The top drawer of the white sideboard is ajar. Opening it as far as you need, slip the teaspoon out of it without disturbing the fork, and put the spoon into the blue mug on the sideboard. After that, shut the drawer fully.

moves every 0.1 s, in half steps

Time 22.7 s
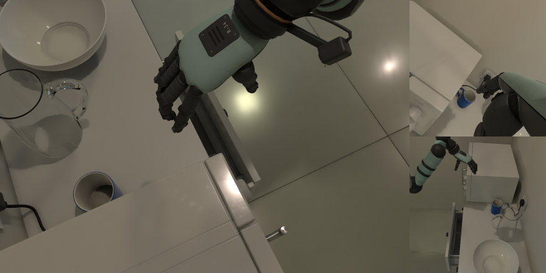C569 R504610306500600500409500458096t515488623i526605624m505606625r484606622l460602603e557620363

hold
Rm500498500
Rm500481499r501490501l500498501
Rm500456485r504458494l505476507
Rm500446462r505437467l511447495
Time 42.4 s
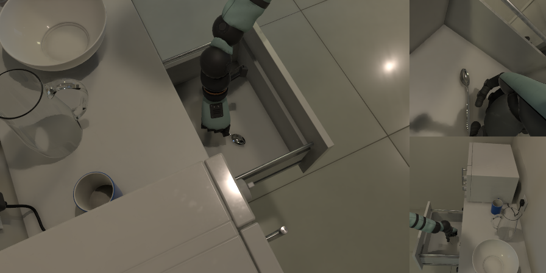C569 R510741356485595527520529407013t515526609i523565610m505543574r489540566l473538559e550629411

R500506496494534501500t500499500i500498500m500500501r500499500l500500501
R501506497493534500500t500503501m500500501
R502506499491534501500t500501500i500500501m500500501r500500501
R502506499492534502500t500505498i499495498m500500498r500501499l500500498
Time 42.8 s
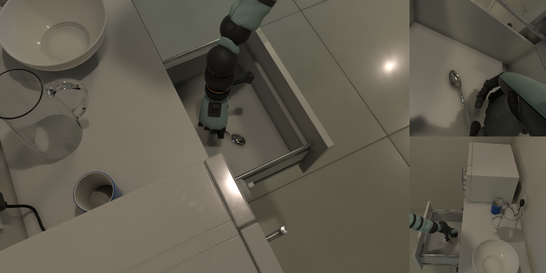C569 R510742355492597524492523403011t516527608i522563609m505543574r489540566l473538560e552630413

R502508499494536501500t500501500i500501500m500500499r500501500l500500499
R500508500492536502500t500502500i500502500m500500501
R500504500491534501500i500503501m500500501r500500501l500500501
R501502502491534501500t500501500
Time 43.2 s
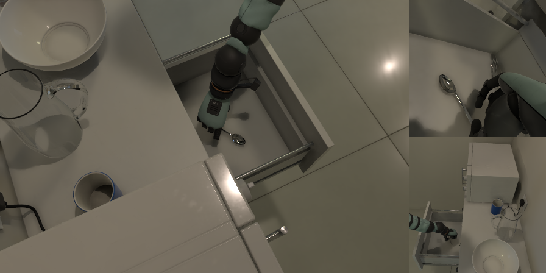C569 R510743355498598520466518408008t516530608i522563609m505543574r489541566l473537559e555630415

R496502500492534502500
R498502501493534500500
R499502503493534500500
R498500504493534500500
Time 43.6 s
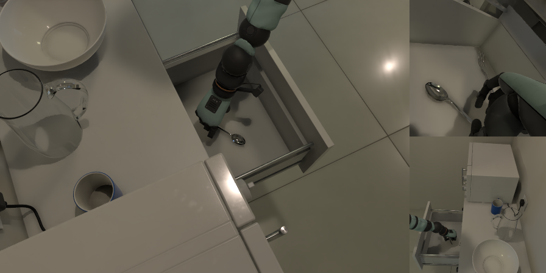C569 R510744355503599514442513419008t516530608i522563609m505543574r489540566l473538560e557630417

R499500505493534500500
R498500504491534501500
R500506504491534501500
R500512504491530501500
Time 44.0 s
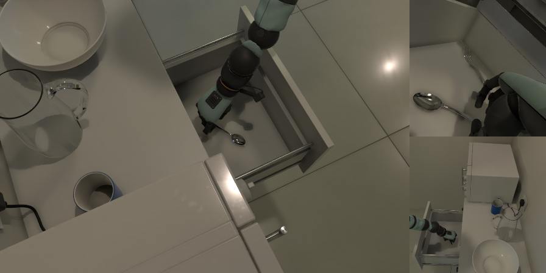C569 R510745356505600506424508436008t516530608i522563609m505543574r489540566l473538560e558630418

R498508501494518501500
hold
hold
hold
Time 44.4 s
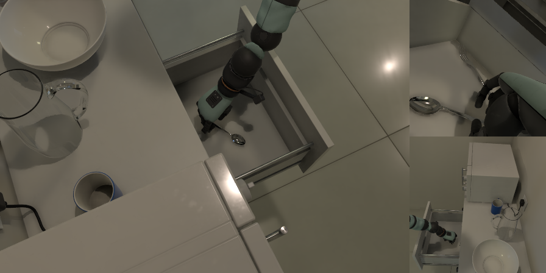C569 R510745356505600504420507440008t516530608i522563609m505543574r489540566l473538560e557630417

R502514499
R501526497502498499500
R500522496
R499516498
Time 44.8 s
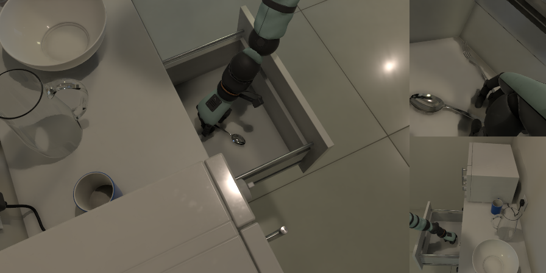C569 R510750355506600505421507439008t516530608i522563609m505543574r489540566l473538560e554630412

R502516503
R500514500
hold
R500502500
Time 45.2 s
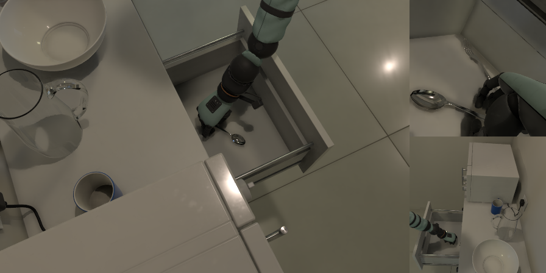C569 R510752355506600505421507439008t516530608i522563609m505543574r489540566l473538560e552629408

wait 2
Rt500503500i500497500
Rt500505500i500496500
Ri500496500
Rt500503500i500496501
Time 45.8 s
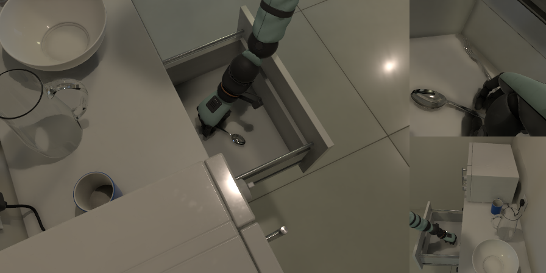C569 R510752355506600505421507439002t516534608i522559609m505543574r489540566l473538560e552629408

Rt500502500i500496501
Rt500502500i500496500
Rt500503500i500495500
Rt500504500i500495500
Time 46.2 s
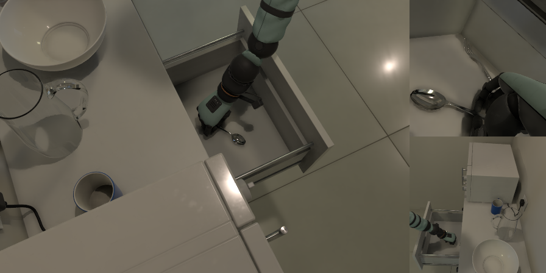C569 R510752355506600505421507439000t516536609i522555609m505543574r489540566l473538560e552629408

R500502500t500501499i500499499
Rt501503498i500498498m500500497r500500497l500500498
hold
Rt501505498i500497499m500500497r500500497l500500497
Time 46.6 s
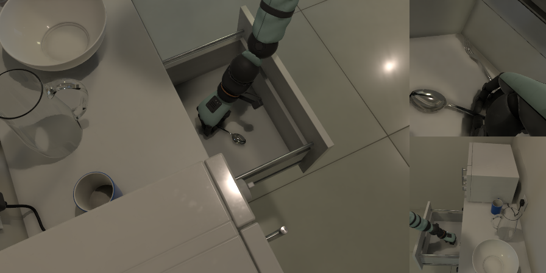C569 R510752355506600505421507439000t515536608i521554609m505543572r489541564l473538558e552629407

R500502500t501504498m500500497r500500497
Rm500500497l500500498
Rm500500497r500500497l500500498
hold
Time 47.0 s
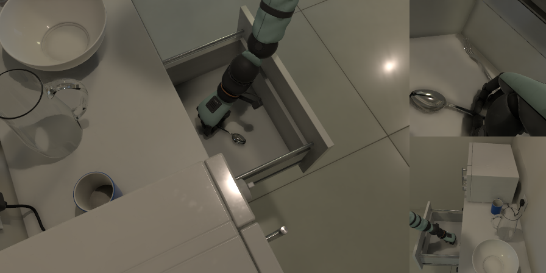C569 R510752355506600505421507439000t515537608i521553609m505543568r489541561l473538555e552629407

Rm500500497r500501497l500501498
hold
hold
R500492500m500501499r500501499l500501499
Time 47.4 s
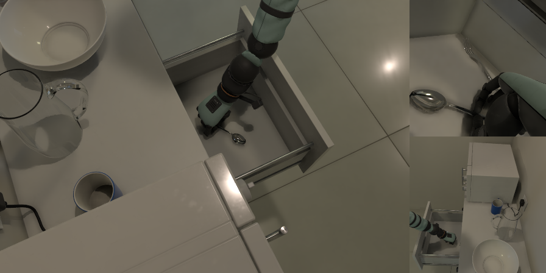C569 R510752355506600505421507439000t515537608i521553609m505543565r488542558l473538554e552629407

R502484499
R503474501
R500462500
R498458501
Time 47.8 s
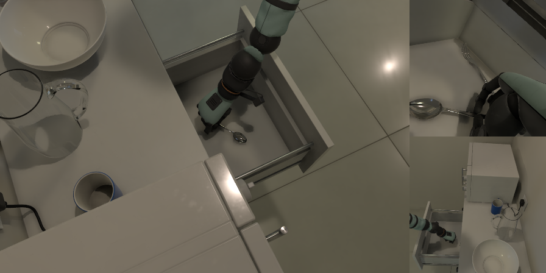C569 R510746355506600505421507439000t516537607i521553609m505544565r488542557l472539553e556630415

R500458500
R499458498
R500460500
R500476500
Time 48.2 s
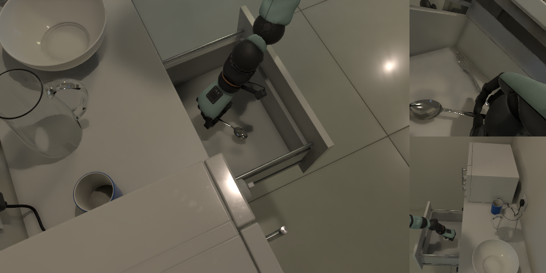C569 R510737355506600505421507439000t516537608i521553609m505544565r488542557l472539553e561630424

hold
hold
hold
R500470493501496502500
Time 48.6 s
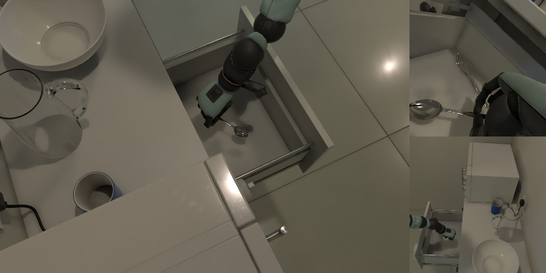C569 R510736355506600505421507439000t516537608i521553609m505544565r488542557l472539553e561630424

R501440486503492505500
R507422477503486510500
R511414468504478514500
R514410464503474517500
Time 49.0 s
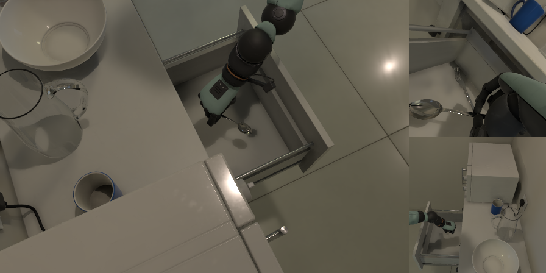C569 R511723352500600507426504433000t516537608i521553609m505544565r488542557l472539553e563629431

R513408462501474518500
R505410465497474518500
R495416468493474520500
R484420472490476522500
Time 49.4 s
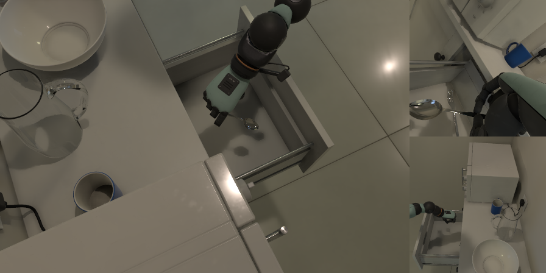C569 R511700343482598504443492418000t516537608i521553609m505544565r488542557l472539553e563628437

R476422470486478524500
R467426471487480526500
R463430468487480526500
R459432466488480528500
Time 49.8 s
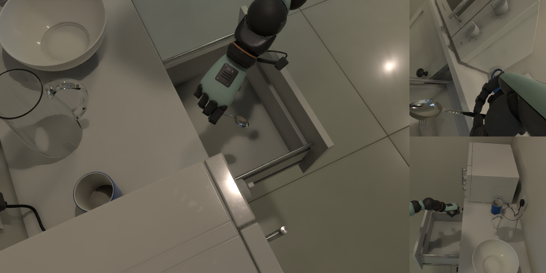C569 R505685337466594492458477412000t516537608i521553609m505544565r488542557l472539553e566627439

R457434463488482528500
R453434456490482527500
R448438451493480527500
R445440449495480526500
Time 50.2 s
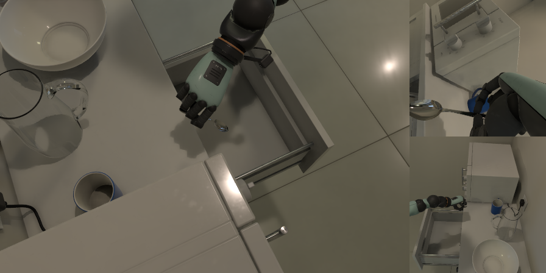C569 R493669326447582478480463409000t516537608i521553609m505544565r488542557l472539553e567628432

R442440448495480526500
R440440449495480526500
R438442450496482525500
R439440452496482525500
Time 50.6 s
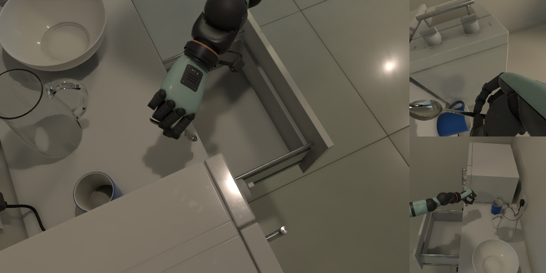C569 R481657316437571469499459409000t516537607i521553609m505544565r488542557l472539553e560630421

R438436453495482524500t501503499i500497498l500500499
R439436455495482524500
R439440455494482525500
R438448453494480525500
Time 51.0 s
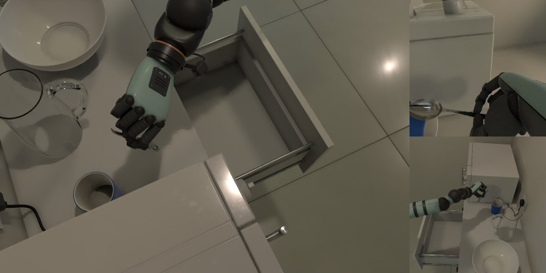C569 R465641304429555456522458412000t516537608i521553609m505544565r488542557l472539552e548629410

R436462450496478525500
R435484445497480527500
R441508447496482525500
R453526456496484521500
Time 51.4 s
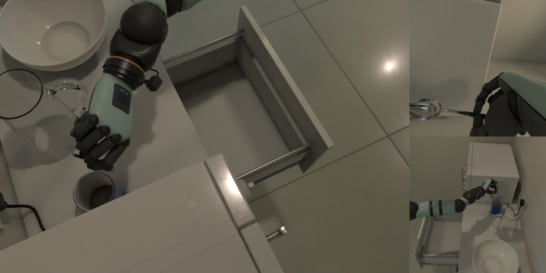C569 R452636294427541445541462417000t516537608i521553609m505544565r488542557l472539552e531624399

R464532466497488518500
R482524481
R494508494499498503500
hold
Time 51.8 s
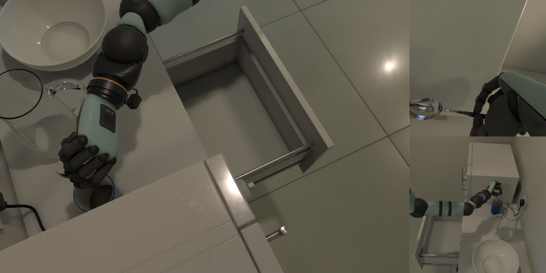C569 R446640287427532439550465421000t516537608i521553609m505544565r488542557l472539552e523620395

R501500502
R502504499
R503526498503498501500
R505550497506494503500
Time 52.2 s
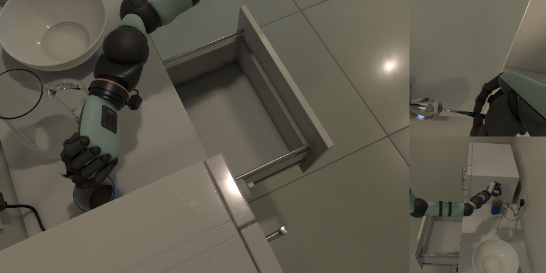C569 R446643287428532439551466421000t516537608i521553609m505544565r488542557l472539552e523620394

R505560497508492505500
R505560497508492505500
R507560496506492503500
R508560498506492503500
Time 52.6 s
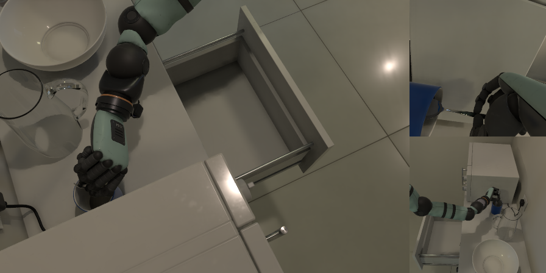C569 R448656286430533436557472423000t516537608i521553609m505544565r488542557l472539552e518617392

R504548500
R503536501503498501500
R502530499503498501500
R500522500
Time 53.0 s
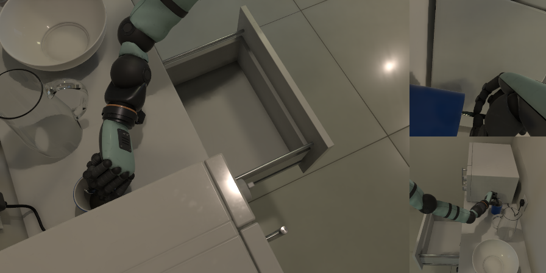C569 R449665286431534435559475424000t516537608i521553609m505544565r488542557l472539552e512612388

R498512501
hold
R500500500
hold
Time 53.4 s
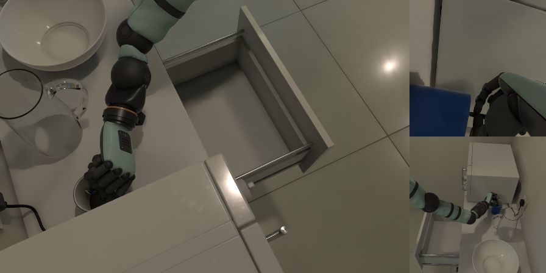C569 R448667286431534435560475424000t516537608i521553609m505544565r488542557l472539552e510611387

hold
Rt500502500i500497499
Rt500501500i500499500
Rt500499500i500501500
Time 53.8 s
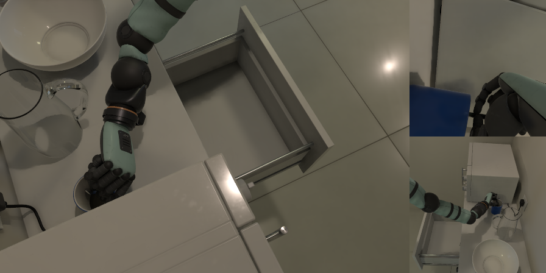C569 R449667286432534435559475424000t515537608i521553609m505544565r488542557l472539552e510611387

hold
Rt500499500i500502500
Rt500498500
Rt500496500i500505500m500499503r500499503l500499503
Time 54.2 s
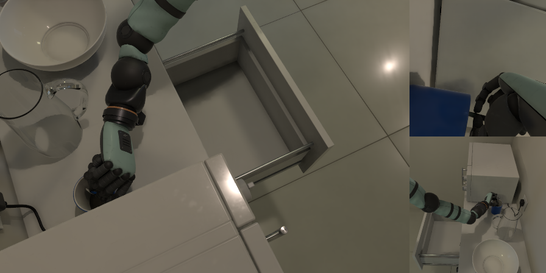C569 R449667286432534435559475424000t515536608i522554609m505544565r488542557l472539552e510611387

Rt500495500i500506500m500499506r500499505l500499505
Rt500497500i500505500m500500506r500498506
Rm500500505r500499505l500499504
Ri500501500m500500504r500499504
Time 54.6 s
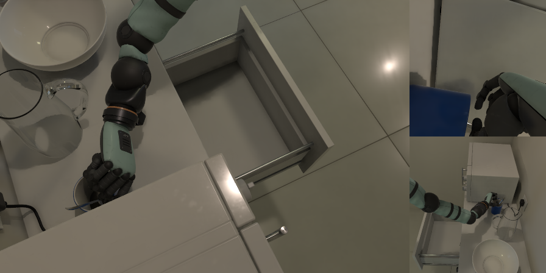C569 R449667286432534435559475424006t515532608i522561609m505544572r489540564l473538557e510611387

Rl500500502
Rl500500501
hold
hold
R510490508499502503500
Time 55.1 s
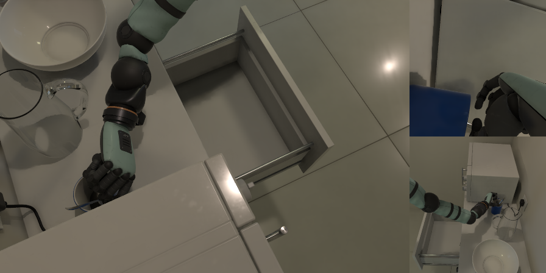C569 R448666286431534436559475424006t515531608i522561609m505543574r489540566l473537559e510611387

R519478517499502505500
R536476525499506510500
R540472525497510518500
R564484530496514521500
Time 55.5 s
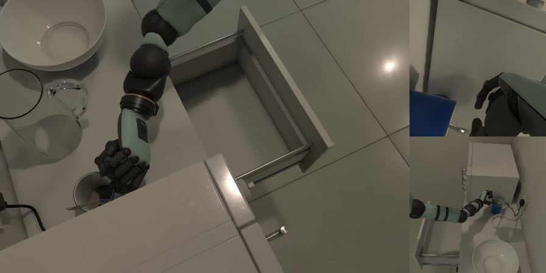C569 R455661291426528438558479421006t515531608i522561609m505543574r489540566l473537559e527622396

R581498536497516523500
R595512539499516522500
R594524542503514517500
R592532541506510510500
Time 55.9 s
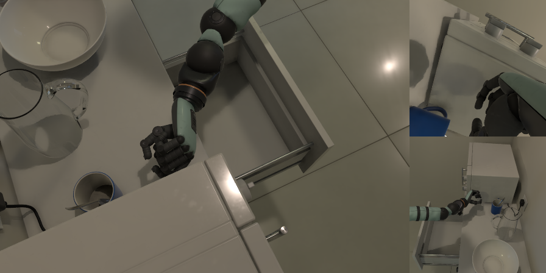C569 R476664300416516448551488415006t515531608i522561609m505543574r489540566l473537559e550629410

R588534543509508507500
R589534545510506506500
R588534548512504505500
R588532548515502505500
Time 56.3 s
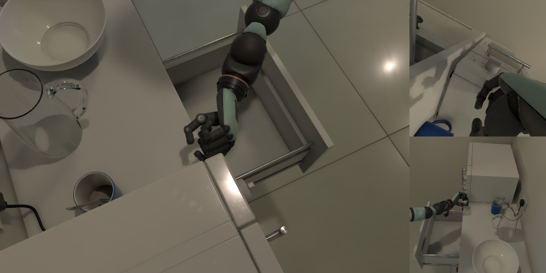C569 R496671311414518453547498412006t515531608i522561609m505543574r489540566l473537559e562630424

R588530548516500504500
R589526545518496503500
R586520540521494504500
R583516535521494504500
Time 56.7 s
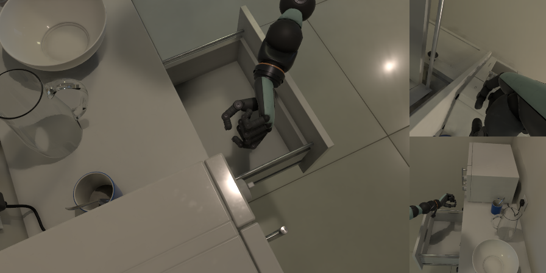C569 R516677320414522453550512414006t515531608i522561609m505543574r489540566l473537559e562627439

R580514530520492502500
R578512526520492502500
R579508523520492502500
R579508523520490502500
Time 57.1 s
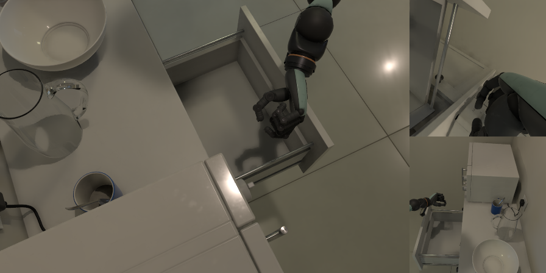C569 R533679326417528451555525421006t515531608i522561609m505543574r489540566l473537559e551626445

R579508528519492501500
R577510532520492502500
R576512534522492501500
R575516542523492503500
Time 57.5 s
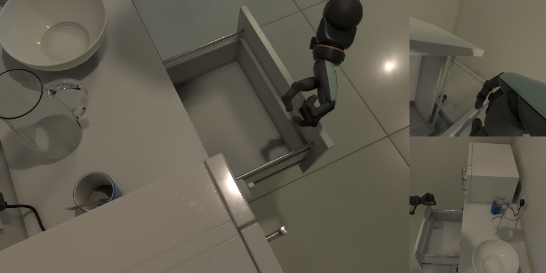C569 R550682333420535451560538429006t515531608i522561609m505543574r489540566l473537559e540626439

R576522546524492505500
R574534551526492505500
R573544557527492507500
R566558557527490507500
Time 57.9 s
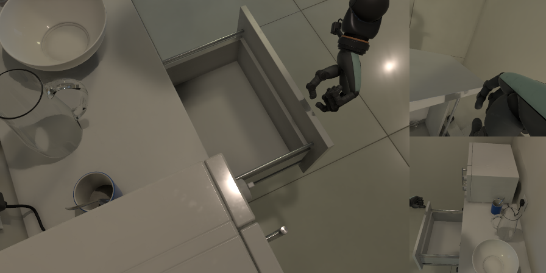C569 R566690345422540452563553442006t515531608i522561609m505543574r489540566l473537559e539627427

R556570553528490509500
R541580550529492513500
R531588545529494513500
R512588540529498513500
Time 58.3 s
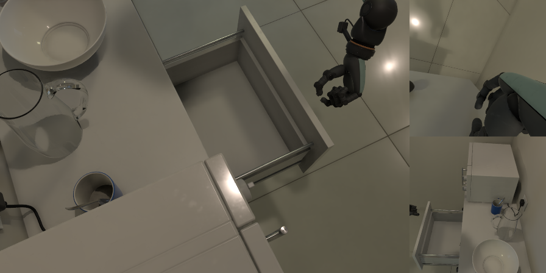C569 R574706354421542455560567457006t515531608i522561609m505543574r489540566l473537559e547629421

R494582534526498513500
R481566523522500510500
R474546515516500507500
R485522506508500502500
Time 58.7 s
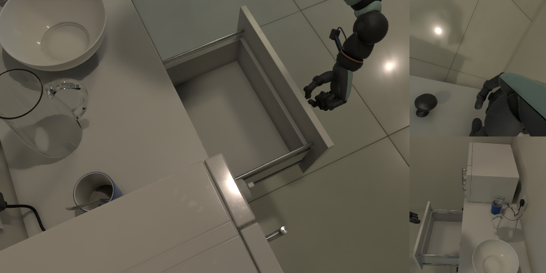C569 R571721360417541462554579469006t515531608i522561609m505543574r489540566l473537559e553630419

R495506503
hold
hold
R484500493502500499500
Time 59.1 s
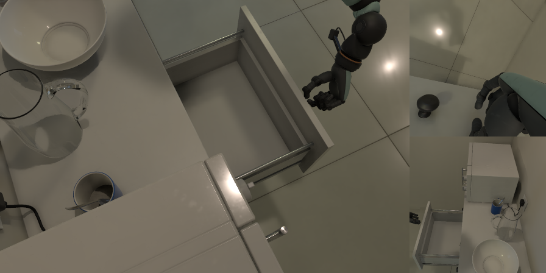C569 R570721361418542462554579470006t515531608i522561609m505543574r489540566l473537559e553630420

R471500487
R465500484
R468500484
R461500481
